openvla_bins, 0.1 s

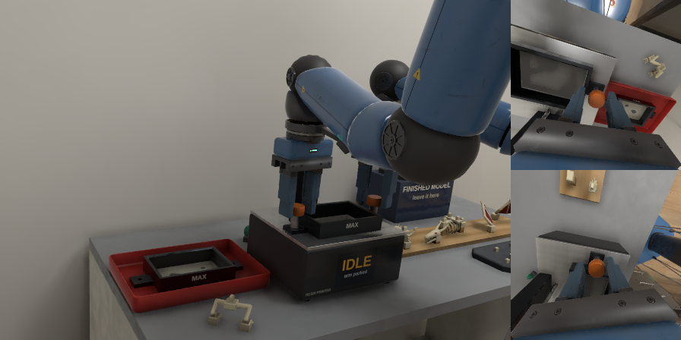R 228 54 961, -8 97 24, 78 21 -59, 40. L 73 65 873, -8 97 24, -82 8 -57, 40. Base. Camera 420, 7 -97 -24

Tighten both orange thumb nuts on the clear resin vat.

128 128 128 131 89 118 108 128 128 128 131 88 118 108 128 128 128
